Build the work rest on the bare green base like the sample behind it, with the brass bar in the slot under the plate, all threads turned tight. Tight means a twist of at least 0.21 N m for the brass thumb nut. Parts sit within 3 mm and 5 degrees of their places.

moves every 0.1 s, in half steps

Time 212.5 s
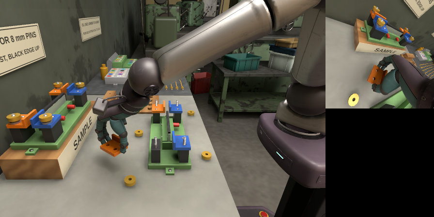C526 R472582359500600499424501565052t515512624i524580626m506580625r490543556l478542551e571488342

R620428521502600500500e582486456
R622438522502600500500
R616448521502598500500
R604462519502586500500
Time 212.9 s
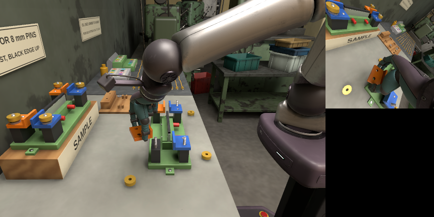C526 R491573362499600500469500595052t515512624i524580626m506580625r490543556l478542551e583486336

R591478514502572498500
R565500510500552498500
R539518508500534498500
R519520507
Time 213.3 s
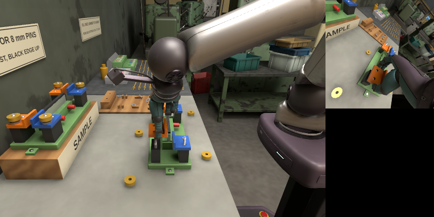C526 R500573363499600501497499600052t515512624i524580626m506580625r490543556l478542551e586486334

hold
hold
hold
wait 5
R501498504498500498500
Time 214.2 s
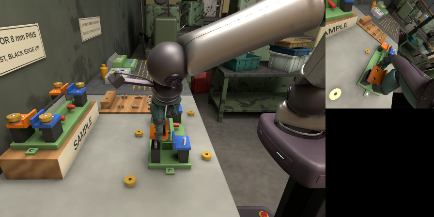C526 R501574363500600501498499600052t515512624i524580626m506580625r490543556l478542551e585487333

R501500506
hold
R502502502
hold
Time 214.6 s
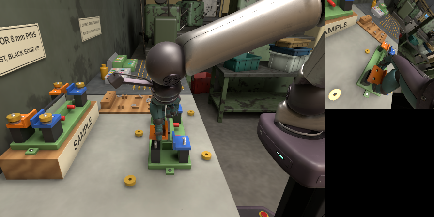C526 R501575364501600500499500600052t515512624i524580626m506580625r490543556l478542551e585487333

R502502502
R502502502
R502504502
R502506502
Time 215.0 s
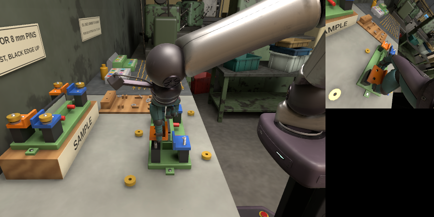C526 R501576364501600500499500600052t515512624i524580626m506580625r490543556l478542551e584487333

R502506502
hold
hold
hold
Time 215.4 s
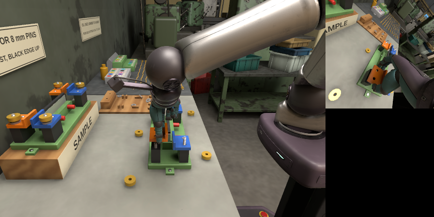C526 R501577364501600500498500600052t515512624i524580626m506580625r490543556l478542551e584488332

hold
R502510502
R502524502
R502530502
R502526502
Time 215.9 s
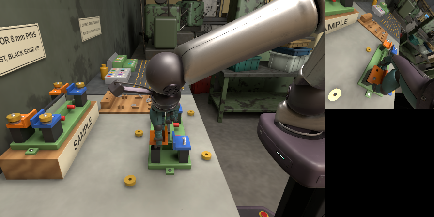C526 R501580364501600500498500600052t515512624i524580626m506580625r490543556l478542551e583489331

R502522502
R502520502
R502514502
hold
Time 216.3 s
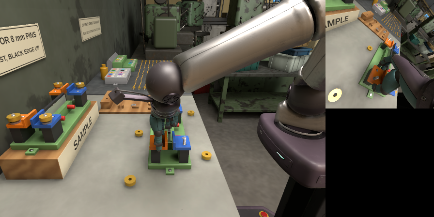C526 R501584364501600500499500600052t515512624i524580626m506580625r490543556l478542551e582490330

hold
R502500502t501525496m501489497
hold
hold
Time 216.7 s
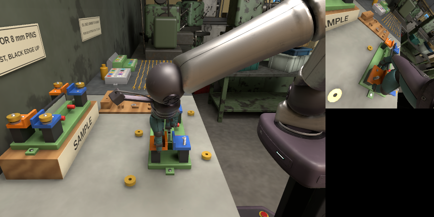C526 R501584364501600500499500600052t514512624i524580626m507580625r490543556l478542551e582490330

R502502502t500513499i499494499m500494499
Rt501500500i500501500m499500500
Rt501498500i500503500m499502500
R502500500t501496500i500505500m499504500
Rt501494500i500507500m500507500r500499502l500499501
Ri500505500r500496503l501497503
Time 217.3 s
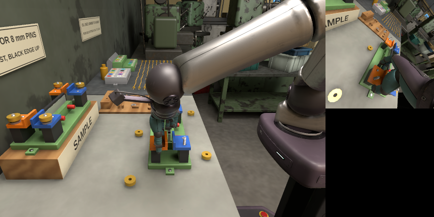C526 R501584364501600500499500600061t515508624i524585626m506584625r490543556l478542551e581491330

Rt500498500r500499505l501498505
Rm500501500r500499504l500499503
Rr500502505l500500502
Rr500499505l500500502
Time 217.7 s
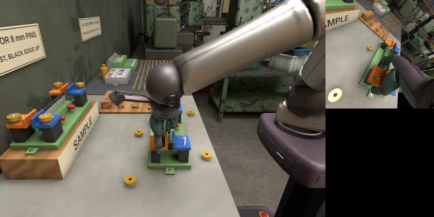C526 R501584364501600500498500600067t515506624i524587626m506588625r490541561l478539555e581491330

R502490502
R502478502r500499503
R502466502l500500502
R502460502
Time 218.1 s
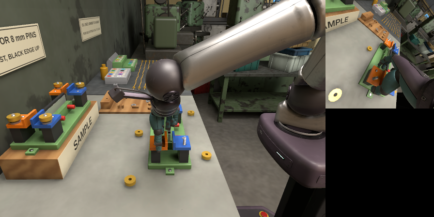C526 R501581364501600500498500600067t515506624i524587626m506588625r490540566l478539557e582490331

R502466502
Rl501500501
R502490502
hold
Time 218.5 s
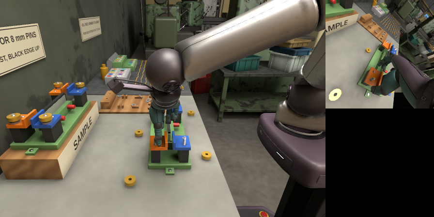C526 R501577364501600500498500600067t515506624i524587626m506588625r490540566l479539559e584488332

Rl500500501
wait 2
Rt500498500i499503500m500494499
Rt500493501i496509501m499475490
Rt500487500i494515500m499462472
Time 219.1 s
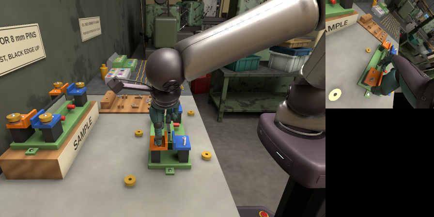C526 R501577364501600500498500600067t515504625i523591626m506580623r490540566l479539560e584488332

Rt500485499i493514498m500464457
Rt500489498m501480461
Ri497504498m501493477
hold
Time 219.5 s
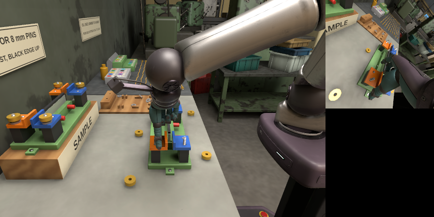C526 R501577364501600500498500600071t515489623i516605624m506544577r490540566l479539560e584488332

Rm500500497
Rm500500498
hold
R502498502t500503501i499495502
R498482510t500511501i499481497
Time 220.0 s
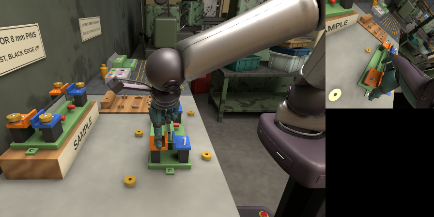C526 R501577364501600500498500600071t515488623i515605624m506544574r490540566l479539560e584488332

R495464521500498500500t500511501i500482496
R479460555500496500500t500512500i500487493
R461470595500492500500t500509496i501488485
R445488631500492500500t500511490i501489488
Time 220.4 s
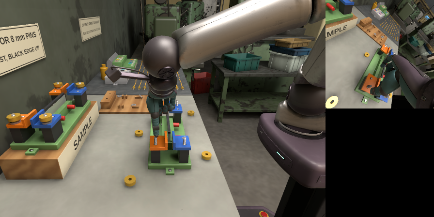C526 R498572371501600500496500600045t515503624i515583617m506544574r490540566l479539560e582486336

R435504652500490500500t501513483i502490491
R432516661500490502500i502492498
R429522665500490502500t501511491
R431524667500490502500t500504499i500499499
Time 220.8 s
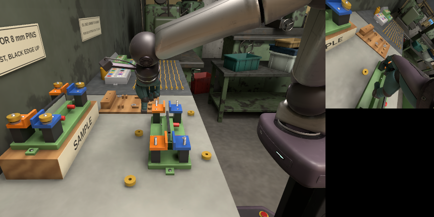C526 R487574395501600500491500600025t516517608i517571608m506544574r490540566l479539560e569488343

R429526667500490502500t500504499i500495498m500500499r500500499l500500499
R431526667500490502500t500503499i499500500m501500500r499500500l501500500
R429526667500490502500t501503499m500500501l501500500
R429526669502490502500t501503500i500501501m500500501
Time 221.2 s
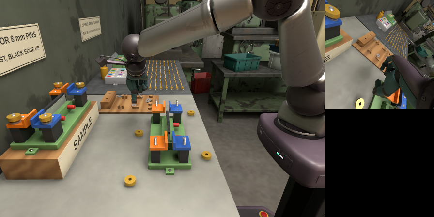C526 R475578422501600499486501599019t516522607i517569608m506543574r490540566l479539559e554494356

R429526669502492502500t500502499i500497499m500500499r500500499
R429528667502490502500t500501500i500500499m500500499r501500500
R429528667500490502500t500501500i500501500m500501500
R429528667500490502500m500500501
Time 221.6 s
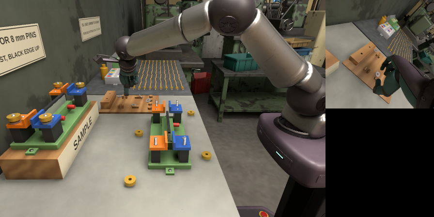C526 R463583449501600500481500598017t517524607i517569607m506544574r490540566l479539560e540503374

R429530665499490504500
R435542656499490504500
R441554640499490504500
R457560605500492502500
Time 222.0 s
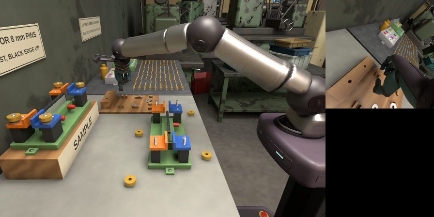C526 R452589474501600500475500597017t517524607i517570608m506544575r491540566l479539560e532519397

R474562563
R488546526
R497526508502498502500
hold
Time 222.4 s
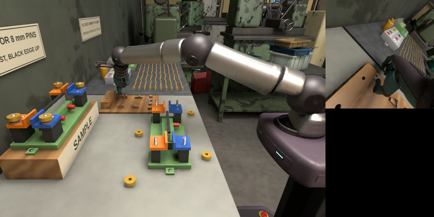C526 R449597483501600500473500596017t517524607i517570608m506544575r491540566l479539560e530529406

hold
hold
R500498500
hold
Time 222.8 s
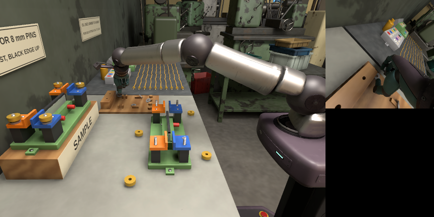C526 R449597483500600500473500596017t517524607i517570608m506544575r491540566l479539560e530529406

hold
hold
R502510498
R502522498
R502528498
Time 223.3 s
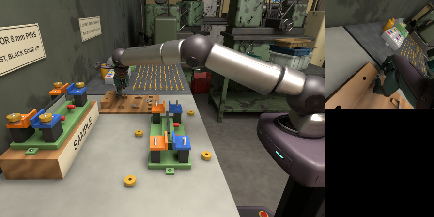C526 R449599483500600500473500596017t517524607i517570608m506544575r491540566l479539560e530530406

R502526498
hold
R502506498
hold
